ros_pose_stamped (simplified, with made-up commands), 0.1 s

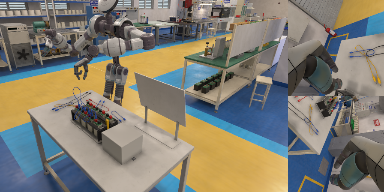R 616 -331 385, 62 -19 -76, 29 96 0, 8, tips 21 38 153, 23 79 155, 9 54 93. L 629 296 311, 19 18 -96, -63 77 2, 9, tips 21 -37 153, 23 -79 155, 8 -54 93. Base. Camera 1539 1654 920, -71 -55 -44, -62 78 3
right_pose: {position: {x: 0.6158, y: -0.3306, z: 0.3847}, orientation: {x: 0.138, y: 0.929, z: -0.051, w: 0.340}}
right_gripper: {position: 0.0081}
right_thumb: {thumb_x: 0.0211, thumb_y: 0.0380, thumb_z: 0.1529}
right_index: {index_x: 0.0233, index_y: 0.0786, index_z: 0.1545}
right_middle: {middle_x: 0.0088, middle_y: 0.0544, middle_z: 0.0931}
left_pose: {position: {x: 0.6287, y: 0.2957, z: 0.3114}, orientation: {x: -0.332, y: 0.934, z: 0.052, w: 0.122}}
left_gripper: {position: 0.0094}
left_thumb: {thumb_x: 0.0211, thumb_y: -0.0370, thumb_z: 0.1529}
left_index: {index_x: 0.0234, index_y: -0.0793, index_z: 0.1551}
left_middle: {middle_x: 0.0081, middle_y: -0.0543, middle_z: 0.0927}
base: {forward: 0.0000, left: 0.0000, turn_left: 0.000}

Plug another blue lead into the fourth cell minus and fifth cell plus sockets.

right_pose: {position: {x: 0.6161, y: -0.3306, z: 0.3844}, orientation: {x: 0.138, y: 0.929, z: -0.051, w: 0.340}}
right_gripper: {position: 0.0077}
right_thumb: {thumb_x: 0.0212, thumb_y: 0.0381, thumb_z: 0.1529}
right_index: {index_x: 0.0231, index_y: 0.0792, index_z: 0.1544}
right_middle: {middle_x: 0.0086, middle_y: 0.0545, middle_z: 0.0928}
left_pose: {position: {x: 0.6332, y: 0.2850, z: 0.2921}, orientation: {x: -0.391, y: 0.916, z: 0.061, w: 0.064}}
left_gripper: {position: 0.0091}
left_thumb: {thumb_x: 0.0214, thumb_y: -0.0377, thumb_z: 0.1529}
left_index: {index_x: 0.0228, index_y: -0.0792, index_z: 0.1549}
left_middle: {middle_x: 0.0080, middle_y: -0.0542, middle_z: 0.0928}
